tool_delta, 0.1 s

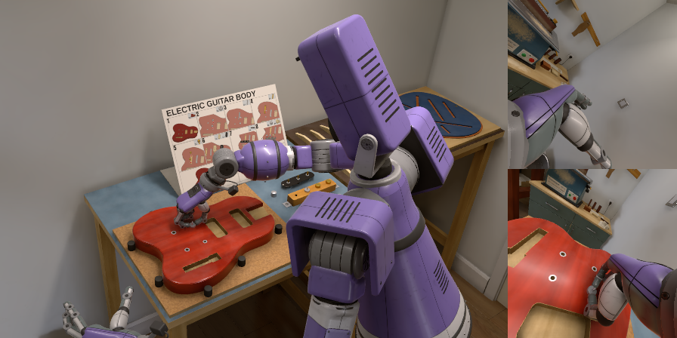R -126 1128 1282, 1 100 0, -94 1 -35, 5, tips 17 32 106, 18 61 108, 7 44 68, -10 41 61. L -257 873 766, -29 0 96, 95 -12 29, 96, tips 15 12 123, 21 -106 124, 4 -106 125, -13 -107 122. Base. Camera 1181, 3 58 81, 100 -5 0

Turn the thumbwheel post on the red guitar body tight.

R501500501499501545495t501505497i501495498m500500498r500500498 L501500500500500500500 B500500500
